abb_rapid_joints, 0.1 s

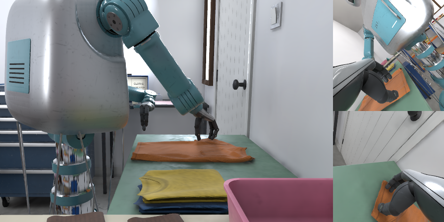R joints 39 17 -50 80 1 -77 69, 552 -160 800, 0 0 -100, 92 -39 0, 44, tips 15 17 124, 21 76 125, 4 77 125. L joints 50 13 -60 51 115 -96 -107, 359 29 852, -41 -40 -82, 56 60 -57, 35, tips 15 -22 124, 21 -72 125, 4 -72 125. Torso joints 348. Base. Camera -451 -872 1097, 72 68 -15, 69 -73 1
T_ROB_R: MoveAbsJ [38.9,17.2,-50.2,80.3,1.2,-76.6,69.0], vmax, fine, tool0;
T_ROB_R: g_MoveTo 43.9;
T_ROB_R: Set_thumb [14.8,17.4,123.9];
T_ROB_R: Set_index [21.3,75.9,125.3];
T_ROB_R: Set_middle [3.9,76.6,125.0];
T_ROB_L: MoveAbsJ [50.3,13.0,-60.1,51.3,115.1,-96.0,-107.0], vmax, fine, tool0;
T_ROB_L: g_MoveTo 35.4;
T_ROB_L: Set_thumb [15.1,-21.8,124.2];
T_ROB_L: Set_index [20.7,-72.1,125.2];
T_ROB_L: Set_middle [4.1,-72.3,125.3];
Set_torso [347.6];
Set_base [0.0,0.0,0.0];

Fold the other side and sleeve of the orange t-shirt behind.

T_ROB_R: MoveAbsJ [38.7,17.1,-50.3,79.7,1.0,-76.0,69.1], vmax, fine, tool0;
T_ROB_R: g_MoveTo 44.2;
T_ROB_R: Set_thumb [15.0,17.6,123.9];
T_ROB_R: Set_index [21.3,76.2,125.3];
T_ROB_R: Set_middle [4.0,75.8,125.0];
T_ROB_L: g_MoveTo 35.8;
T_ROB_L: Set_thumb [15.3,-21.6,124.3];
T_ROB_L: Set_middle [4.1,-72.0,125.2];
